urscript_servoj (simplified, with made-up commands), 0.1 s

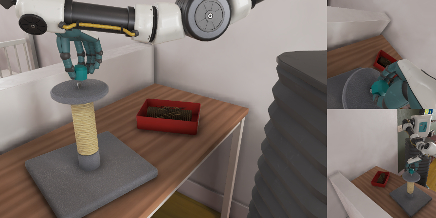R joints 60 -8 38 -39 -114 110, 585 -256 322, 0 -1 -100, -40 -92 1, 30, tips 15 25 124, 21 69 125, 4 71 125, -12 65 122, -28 66 109. Torso joints 437. Base. Camera 455 419 536, -12 -89 -44, -99 12 1
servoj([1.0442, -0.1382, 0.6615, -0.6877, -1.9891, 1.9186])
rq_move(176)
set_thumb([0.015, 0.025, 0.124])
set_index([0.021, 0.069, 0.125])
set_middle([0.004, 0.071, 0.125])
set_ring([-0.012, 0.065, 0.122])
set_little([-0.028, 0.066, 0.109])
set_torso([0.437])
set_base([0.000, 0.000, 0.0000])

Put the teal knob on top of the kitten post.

servoj([0.9437, -0.1503, 0.8543, -0.7626, -1.9296, 1.6652])
rq_move(217)
set_thumb([0.015, 0.037, 0.121])
set_index([0.020, 0.061, 0.123])
set_middle([0.005, 0.065, 0.123])
set_ring([-0.012, 0.064, 0.122])
set_base([0.000, 0.000, -0.0003])
